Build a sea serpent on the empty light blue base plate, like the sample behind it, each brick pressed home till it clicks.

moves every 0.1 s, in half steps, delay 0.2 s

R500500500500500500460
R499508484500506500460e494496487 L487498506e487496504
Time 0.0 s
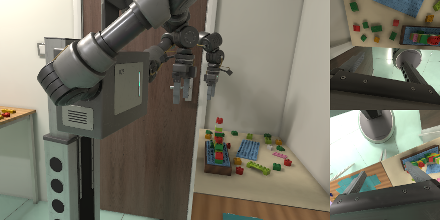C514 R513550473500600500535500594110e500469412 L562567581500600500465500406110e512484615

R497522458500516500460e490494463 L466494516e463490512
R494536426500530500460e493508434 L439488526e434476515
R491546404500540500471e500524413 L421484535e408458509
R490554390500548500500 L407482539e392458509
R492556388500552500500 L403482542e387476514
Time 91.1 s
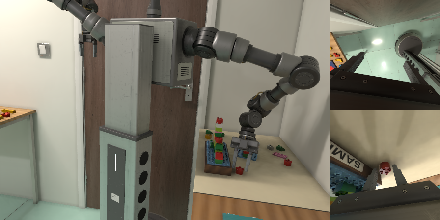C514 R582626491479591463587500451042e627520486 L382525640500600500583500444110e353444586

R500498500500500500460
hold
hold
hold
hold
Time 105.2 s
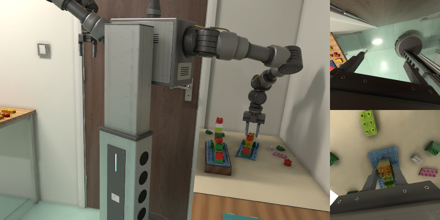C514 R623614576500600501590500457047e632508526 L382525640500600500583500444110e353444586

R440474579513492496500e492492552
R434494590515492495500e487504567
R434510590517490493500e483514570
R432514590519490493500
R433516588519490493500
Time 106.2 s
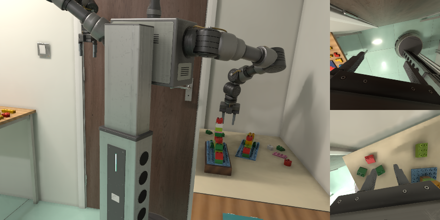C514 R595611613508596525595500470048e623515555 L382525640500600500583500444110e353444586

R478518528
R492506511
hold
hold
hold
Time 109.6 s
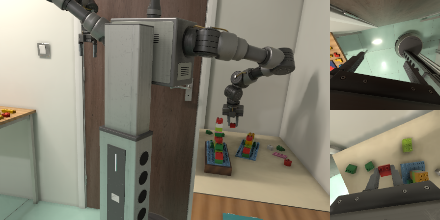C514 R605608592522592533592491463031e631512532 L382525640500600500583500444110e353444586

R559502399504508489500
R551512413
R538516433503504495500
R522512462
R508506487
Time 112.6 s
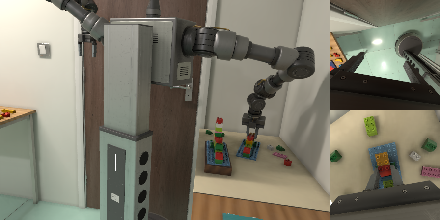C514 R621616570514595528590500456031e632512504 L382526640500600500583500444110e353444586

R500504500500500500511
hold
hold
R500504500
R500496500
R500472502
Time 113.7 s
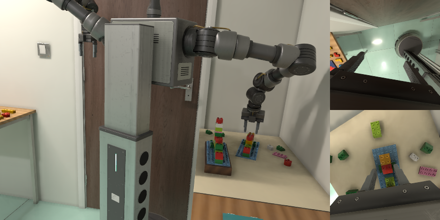C514 R617607575511596524593499463048e633508511 L382525640500600500583500444110e353444586

R427518589477468506500e474500664
R429522585477470506500e462508654
R429528585479470506500
R430534582481472507500
R441536570487478506500
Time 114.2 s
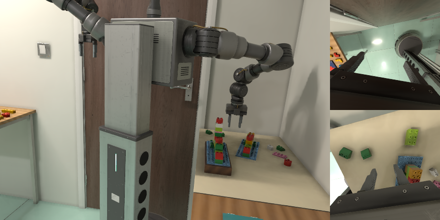C514 R599610596503600507599497488048e626508548 L382525640500600500583500444110e353444586

R456532554490486504500
R476518528
R492508511
hold
hold
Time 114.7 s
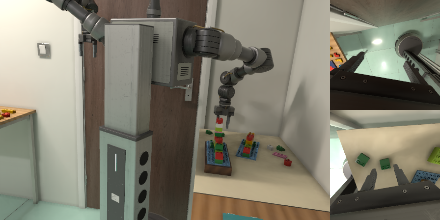C514 R590616607500600500600500499048e617513564 L382526641500600500583500444110e353444586

hold
R500514500
R500530500
R500544498
R500544498
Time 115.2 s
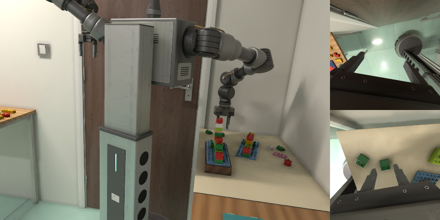C514 R590619607500600500600500499048e617515565 L382526640500600500583500444110e353444586

R500538500
R500530500
hold
hold
R500500500
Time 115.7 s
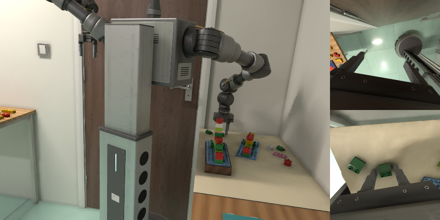C514 R590627607500600500600500499048e615521565 L382525640500600500583500444110e353444586

R500500500500500500460
R500500500500500500460
R500500500500500500460
R500500500500500500460
R500500500500500500469
hold
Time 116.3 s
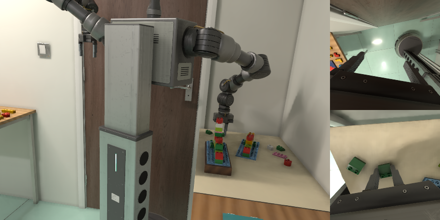C514 R590627607500600500600500499031e615521565 L382525640500600500583500444110e353444586

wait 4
R500474498
R503450493500502502500
R516432473499508504500
R528432447497516509500
R540444425496522511500e551456417
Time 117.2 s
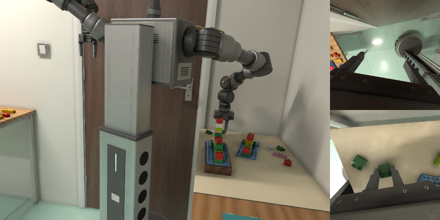C514 R591620605499600500600501497031e618516562 L382526641500600500583500444110e353444586

R548458411496524511500e549464405
R551470405494526511500
R549476405494526511500
R549480405492526511500
R551486405492524511500
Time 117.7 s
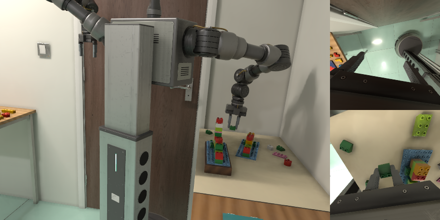C514 R602609585490599497597509477031e630508539 L382525640500600500583500444110e353444586

R551494405491524510500
R550502407493522509500
R542512420495516507500
R533518440495510505500
R519514469
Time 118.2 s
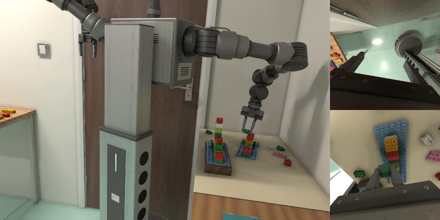C514 R614608562481598494590515458031e633507516 L382525640500600500583500444110e353444586

R508506489
R500500500500500498500
hold
hold
hold
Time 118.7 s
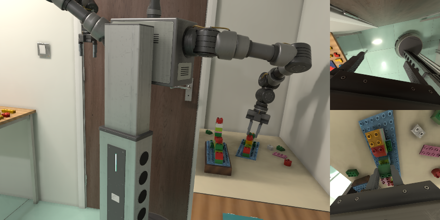C514 R616610558481598493589514456031e633507513 L382526640500600500583500444110e353444586

R498508502e499498508
R497516505
R497522505500498500500
R498522502
R500516500
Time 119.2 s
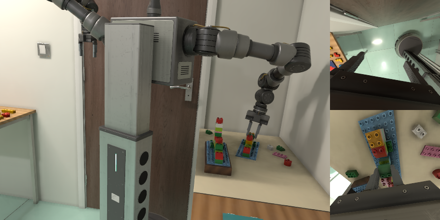C514 R616613559481598493589514457031e633508515 L382526640500600500583500444110e353443586

R500510498
R498504498
R496502499
R494500499502500500500
R491502497502500498500
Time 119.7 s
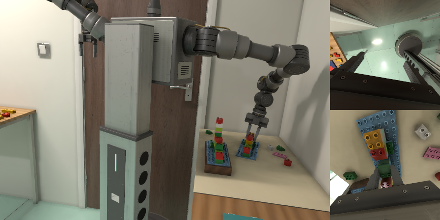C514 R616615559481598493589514457031e633509516 L382525640500600500583500444110e353444586

R493502497504500489500
R493502497507500481500
R496502499508500476500
R496504499508500476500
R498510500505500483500
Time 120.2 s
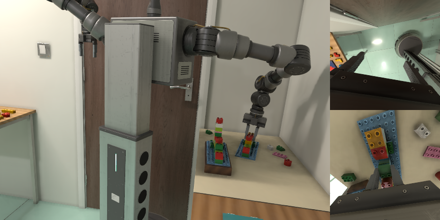C514 R614615558492600497590506458031e633509513 L382525640500600500583500444110e353444586

R498516500503500491500
R500520500502500498500
R500520500
R500520498
hold
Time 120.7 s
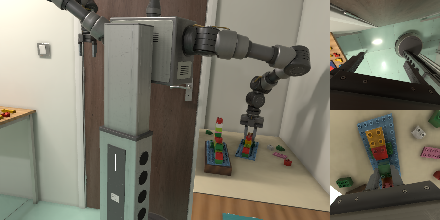C514 R614616558500600500591500458031e633510513 L382526640500600500583500444110e353443587

hold
R500512498
R500504498500500502511
hold
hold
R500500500
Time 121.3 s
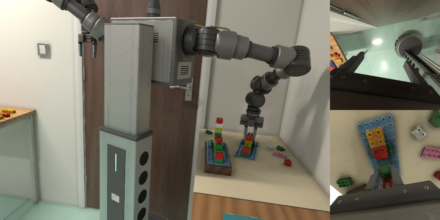C514 R614617558500600501591500458041e633511512 L382526640500600500583500444110e353444586

R500494500
R500474500
R498450500500500500522
R487424504500502500500e505458493
R469414507e505454503
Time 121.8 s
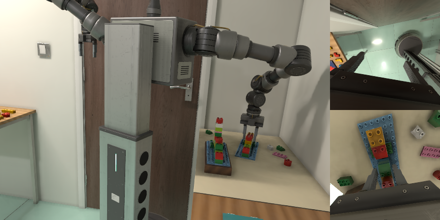C514 R614612558500600501591501458056e633508511 L382525640500600500583500444110e353443586

R441424514500504500500e503460528
R418446517e498480553
R404484522498504500500e497502582
R404518522498504500500
R406544521
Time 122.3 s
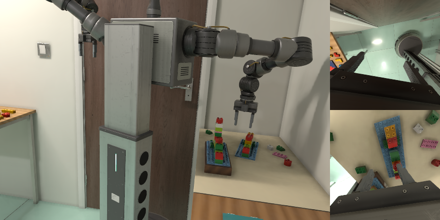C514 R599597561500600501589500455064e634501519 L382525640500600500583500444110e353444586

R410556519500504500500
R414564518
R418564517500504502500
R432556515
R447542511
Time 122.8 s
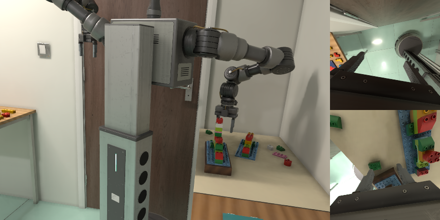C514 R578610566500600500588500452064e628515543 L382525640500600500583500444110e353444586

R471524507
hold
hold
hold
hold
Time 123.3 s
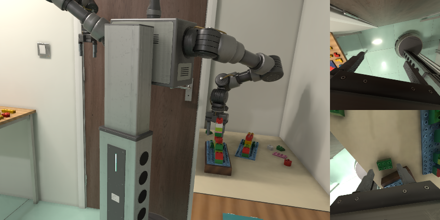C514 R571616568500600500588501452064e624522549 L382525640500600500583500444110e353444586

R498514500
R498530500
R498544500e489528498
R500544500
R498538500
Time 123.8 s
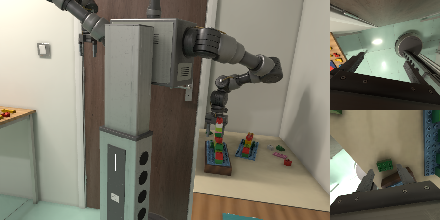C514 R570622568499600500588501452064e623525549 L382525640500600500583500444110e353444586

R500530498
R500516500
R500506500500502498500
R500500500
R500500500500500500460
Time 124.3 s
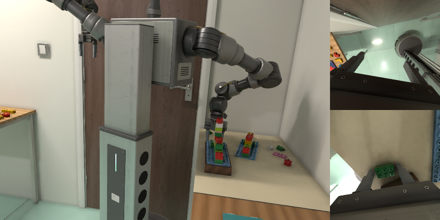C514 R570627568500600500588500452064e622529548 L382525640500600500583500444110e353444586

R500500500500500500460
R500500498500500500460
R500500498500500500460
R500500500500500500490
R500500500500500500490
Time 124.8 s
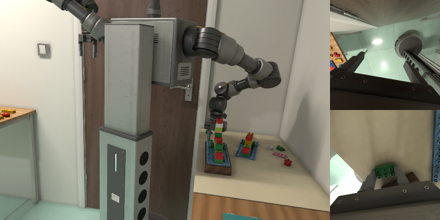C514 R570627567500600500587500451047e621529548 L382525640500600500583500444110e353444586

R500500500500500500490
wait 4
R502472500500502500500
R506446501500508500500
R523430504498526498500
R539436506493544497500
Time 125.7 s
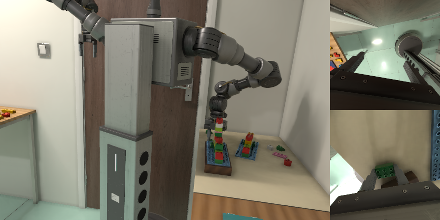C514 R571622568500600500586500450047e623526548 L382525640500600500583500444110e353444586

R556446507491556497500
R562458508493558495500e519446481
R566468509493560495500
R566472509493560493500
R566474509493560493500
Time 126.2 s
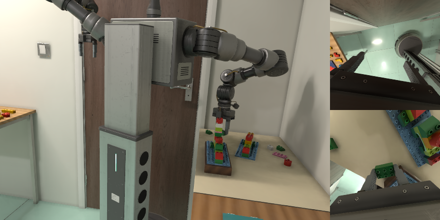C514 R583610569502600495557495418047e627513545 L382525640500600500583500444110e353444586

R564476510494560491500
R564478510494558491500
R566480509494558491500e505462495
R568482509494558489500e503458504
R571484511496558488500e502470500
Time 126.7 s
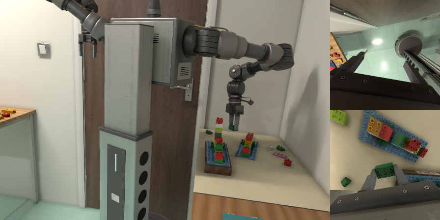C514 R601604572504599487505487401047e630506540 L382525640500600500583500444110e353444586

R575492510496558488500e502486498
R577498512496556488500
R570510509496544488500
R558514509499530492500
R537512504499516496500
